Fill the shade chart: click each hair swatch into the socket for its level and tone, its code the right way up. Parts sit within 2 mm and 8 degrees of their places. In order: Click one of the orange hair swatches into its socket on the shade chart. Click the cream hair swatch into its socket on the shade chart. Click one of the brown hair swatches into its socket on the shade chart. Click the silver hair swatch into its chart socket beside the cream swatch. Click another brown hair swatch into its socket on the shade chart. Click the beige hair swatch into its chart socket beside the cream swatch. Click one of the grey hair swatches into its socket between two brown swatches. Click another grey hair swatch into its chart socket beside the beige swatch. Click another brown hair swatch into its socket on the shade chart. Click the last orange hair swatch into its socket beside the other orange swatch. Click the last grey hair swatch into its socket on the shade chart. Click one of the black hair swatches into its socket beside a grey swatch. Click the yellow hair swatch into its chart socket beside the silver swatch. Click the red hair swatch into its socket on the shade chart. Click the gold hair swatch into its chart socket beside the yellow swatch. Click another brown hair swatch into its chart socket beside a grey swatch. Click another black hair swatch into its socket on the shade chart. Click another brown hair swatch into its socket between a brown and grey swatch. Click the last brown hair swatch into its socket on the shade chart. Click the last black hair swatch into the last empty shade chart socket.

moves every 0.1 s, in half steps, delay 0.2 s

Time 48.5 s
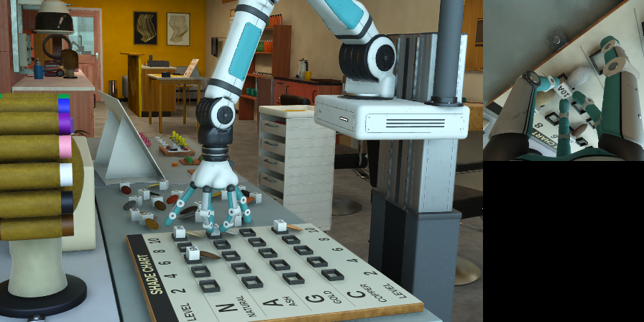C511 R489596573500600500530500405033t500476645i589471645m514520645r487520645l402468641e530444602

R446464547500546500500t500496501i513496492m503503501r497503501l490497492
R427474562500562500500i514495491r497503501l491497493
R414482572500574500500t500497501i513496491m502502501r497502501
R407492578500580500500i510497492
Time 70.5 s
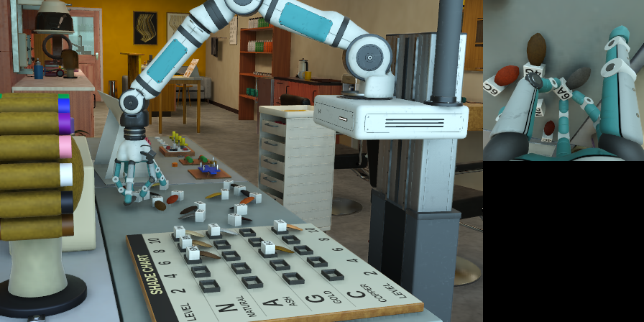C511 R430596652500600500405500530029t500479646i598468641m513518646r487519646l397467638e505463646

R545462429500462500500l507502504
R556476412500452500500l507502504
R563488399500444500500t500520488i501500499r511484490l506502504
R563494395498442499500l506502503
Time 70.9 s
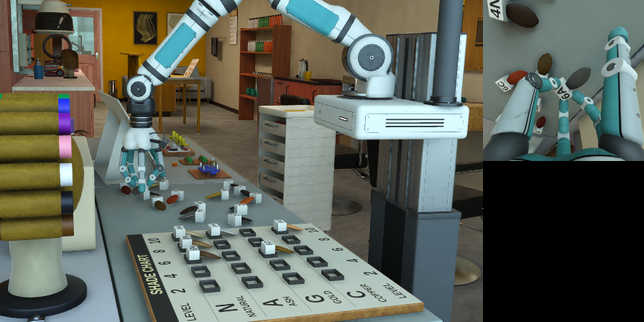C511 R439588638500600500400500504028t500479646i599468640m513518646r487519646l405469642e511452639

R566498395498442499500t500522486i499501501m489483489r512482488l504501502
R565498396498442499500t500525484i497501502m487481487r513480486l501500500
R566498395500442500500t500526483r514478485l501500500
R566498395500442500500i499500500m486480486
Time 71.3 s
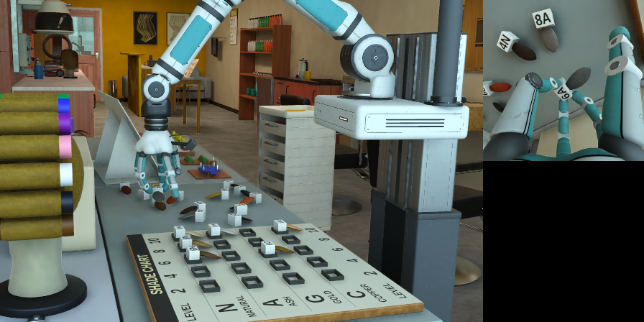C511 R454587612500600500410500457028t500479645i598468641m513518646r487519646l410471645e517446627

R566498395498442499500i499500500
R567498397498442499500
R567500397498442499500t500521487i496501502m489484490r512482488l501501501
R565498396498442499500i496501502m490484490
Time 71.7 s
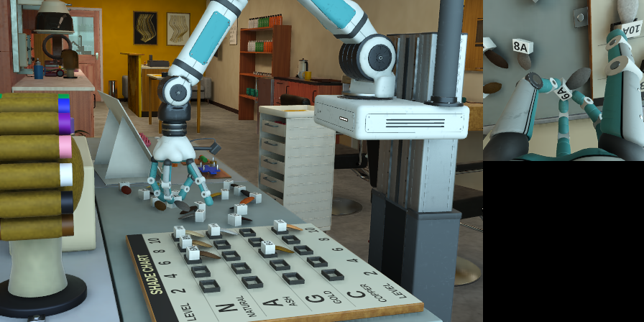C511 R467588592500600500433500426028t500479645i596469642m513518646r487519646l411471645e523443615

R565498396498442499500t500520488i495502502m490485491r511483489
R565498396500442500500t500519489i496501502m491486492r510484490
R567498397500442500500t500521487i497501501m489484490r512482488l499500499
R565498396498442499500t500521488i497501501m490485491r511483489l500500499
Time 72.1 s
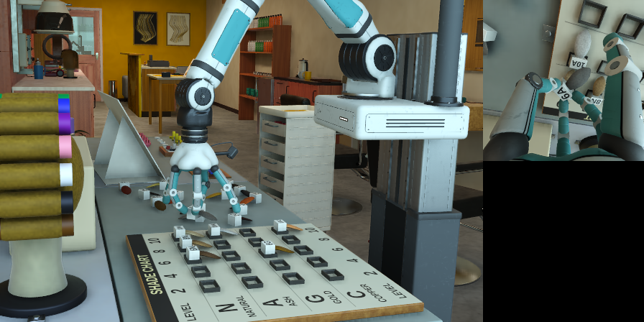C511 R481588569500600501470501405028t500479645i591470644m513518646r487519646l412472646e530443603

R563502399498444499500t500519489i498501501m491486491r510484490
R559508407498448499500t500521487m489484490r511482488l499499500
R550516425498456499500t500524485m488482488r513480486
R536520444498468499500t500521487m490484490r511482488
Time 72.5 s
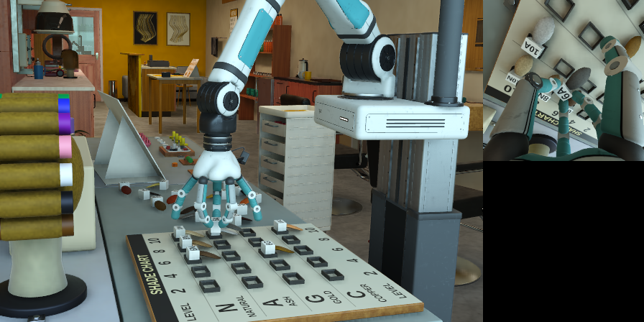C511 R494589547500600501512501401028t500479645i589471645m513518646r487519646l412472645e537445592

R522520469497482500500t500520488m490485491r511483489l501500500
R511516486497490500500t500518489m491486491r510484490
R505510496t500519489
Rl499500500
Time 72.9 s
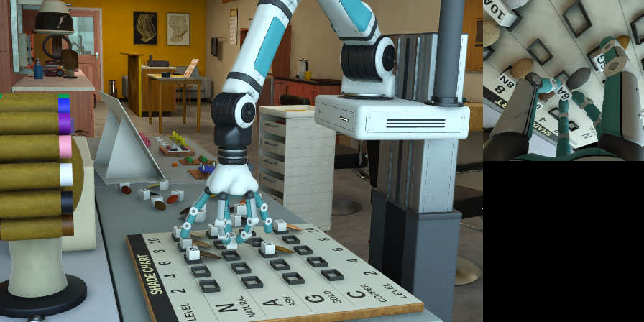C511 R499593538500600500528500404028t500479645i588471646m513518646r487519646l412471645e539449586

hold
R500498503
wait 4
R502498504
hold
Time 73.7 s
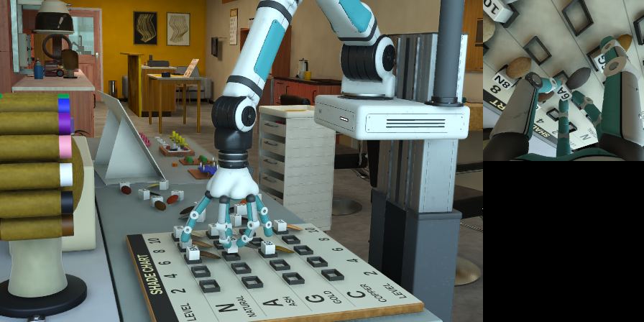C511 R499594538500600500528500404028t500479645i588471646m513518646r487519646l411471645e538450586

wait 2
R502500504
R502504504500498500500
R503508502
R502510501
R502514501
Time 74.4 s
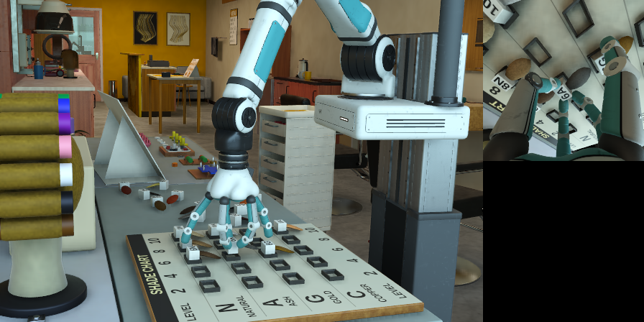C511 R499595538500600500529500404028t500479645i588471646m513518646r487519646l411471645e538450585

R502516504
R502516504
R502516504
R502524504t500523486i501500500m489484490r511481488
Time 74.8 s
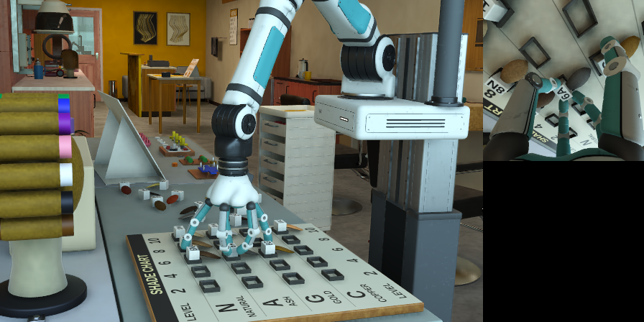C511 R499598538500600500529500404028t500479645i588471646m513518645r487518646l411471645e537452584

R502528504t500526483m488482488r513479485
R503530502t500528481m485479485r516478484
hold
R502520504
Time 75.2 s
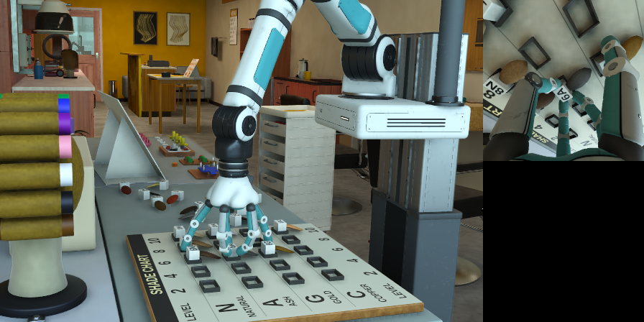C511 R499599538500600499529500404027t500479645i590471645m513518644r487518644l411471645e537453584

R502508504
R502502504
R502494504
R502492504
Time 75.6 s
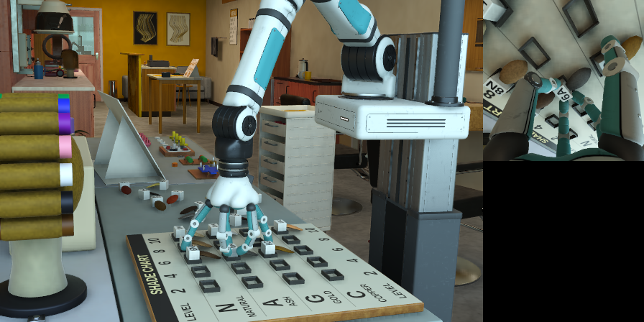C511 R499598538500600500529500404027t500479645i589471645m513518645r488518645l411471645e537453584

Rt500526483m486481486r514479486l501500500
R502492501t500523486m487483489r513481488
Rt500524485m487482488r513481487
Rt500527483m485480486r515479485
Rt500528481m485479484r516478484l499500500
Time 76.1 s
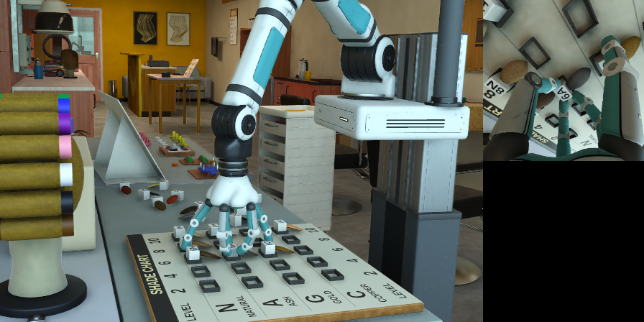C511 R499598538500600500529500404028t500479645i589471645m513518645r487519645l411471645e537452584

Rt500522487m488484489r512483489
R500494503t500508496m496494497r504494497l501500500
R502496504t500499500m500501500r499500500l501500500
hold
R502496501t500499499m500500499r500500499
R502492501m500500499r500500499
R502486504t500498499m502502499r499502499
R500476513t500497500m502503500r498503500
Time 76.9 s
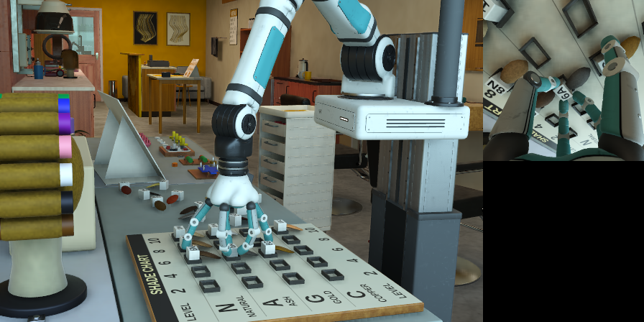C511 R499598538500600500529500404033t500476645i589471645m514520646r486520646l412471645e537452585

R497466523500502500500t500498500m501501500r499501500
R490462545500506500500t500496501i511496493m502503501r498503501l489496494
R483464568500508500500t500496501i516494490m502503501r498503501l484495491
R476474593500510500500i517494488m502503501r498503501
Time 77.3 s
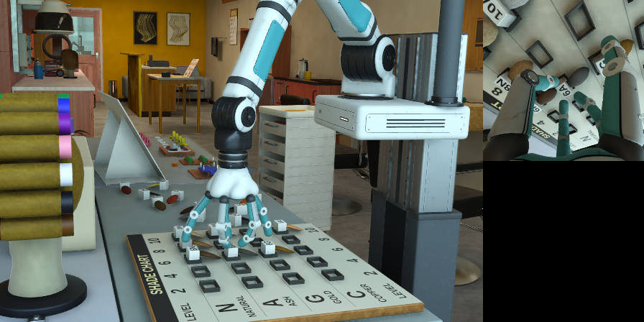C511 R499592541500600500528500404037t500474645i590471645m516522645r485522645l412471645e538446589

R473484610500512500500t500498501i513496490r498502501l487496491
R471492619502514501500i509497493l490497492
R470496621502514501500l492498493
R470498621500514500500t500499500i503499498
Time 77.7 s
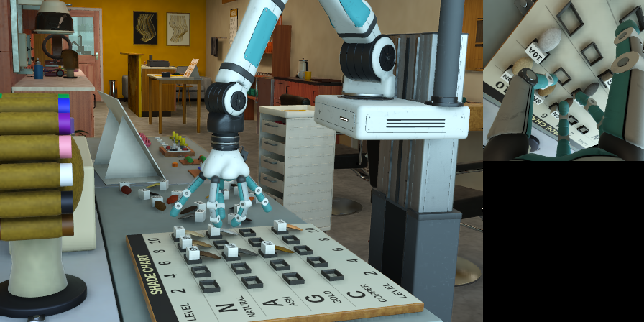C511 R493588562500600499520499402045t500470646i608465633m518525646r482525647l394465635e536440601

R469498622500514500500l497499498
R469498622503514500500
R470500621503514500500i501500499
R471504616502514501500
